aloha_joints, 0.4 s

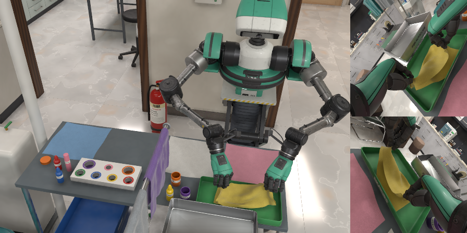R joints 73 34 -74 83 59 -53 21, 612 -73 58, 1 3 -100, 87 50 2, 0, tips 14 48 123, 22 47 125, 6 53 127, -13 47 122, -28 49 110. L joints 72 33 -64 79 61 -61 11, 637 100 103, 1 0 -100, -86 50 -1, 0, tips 15 -46 124, 23 -57 127, 2 -48 124, -13 -47 121, -28 -49 110. Torso joints 258. Base. Camera 1622 -86 1115, -79 -15 -59, -19 98 1
[1.260, 0.568, -1.109, 1.377, 1.058, -1.067, 0.194, 0.00, 0.015, -0.046, 0.124, 0.023, -0.057, 0.127, 0.002, -0.048, 0.124, -0.013, -0.047, 0.121, -0.028, -0.049, 0.110, 1.271, 0.596, -1.294, 1.457, 1.024, -0.931, 0.370, 0.00, 0.014, 0.048, 0.123, 0.022, 0.047, 0.125, 0.006, 0.053, 0.127, -0.013, 0.047, 0.122, -0.028, 0.049, 0.110, 0.258, 0.000, 0.000, 0.000]

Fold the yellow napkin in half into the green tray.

[1.266, 0.570, -1.105, 1.383, 1.061, -1.077, 0.196, 0.00, 0.022, -0.086, 0.097, 0.019, -0.026, 0.112, 0.005, -0.040, 0.119, -0.013, -0.047, 0.121, -0.028, -0.049, 0.110, 1.223, 0.553, -1.313, 1.413, 0.967, -0.881, 0.391, 0.00, 0.022, 0.086, 0.098, 0.017, 0.024, 0.111, 0.005, 0.037, 0.118, -0.013, 0.047, 0.122, -0.028, 0.049, 0.110, 0.258, 0.000, 0.000, 0.000]
